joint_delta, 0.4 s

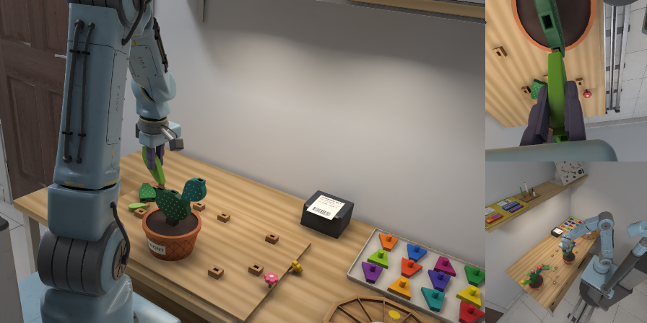R joints -25 11 2 126 -13 50 -76, 388 160 993, 1 1 -100, -100 3 -1, 17. Torso joints 490. Camera -291 -461 1439, 79 44 -42, 52 -85 10

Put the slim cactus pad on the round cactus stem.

R500510501510506476508483
